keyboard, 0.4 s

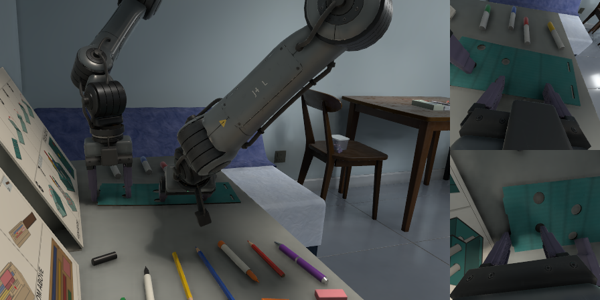R -230 344 847, 3 100 4, 96 -4 29, 61. L -71 341 855, -18 62 77, 98 0 22, 82. Base. Camera 362, 2 26 96, 100 -6 0

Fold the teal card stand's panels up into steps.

R> r8 k9 e3 l7 x1
